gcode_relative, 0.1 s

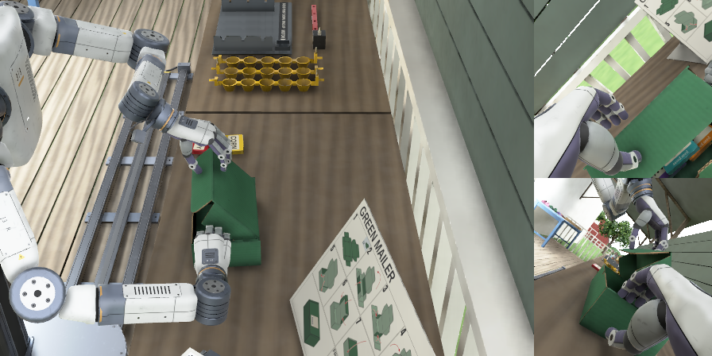R 488 -216 64, 3 69 -72, 2 72 69, 46, tips 15 16 124, 21 78 125, 4 78 125, -13 78 121, -28 80 109. L 512 -50 185, 28 -1 -96, -93 26 -28, 47, tips 15 -15 125, 21 -77 125, 4 -77 125, -13 -78 121, -28 -80 109. Base. Camera 513 -1394 1135, 8 80 -59, 99 -11 -1

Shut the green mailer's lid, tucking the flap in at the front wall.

T1 G91 G1 X0.0 Y0.0 Z0.0 A0.0 B0.0 C0.0 S31.5
T1 M100 (index) 0.4 -1.3 0.0
T2 G91 G1 X-2.5 Y0.4 Z-8.4 A0.0 B0.0 C0.0 S47.0
T2 M100 (thumb) -0.6 -0.1 -0.9
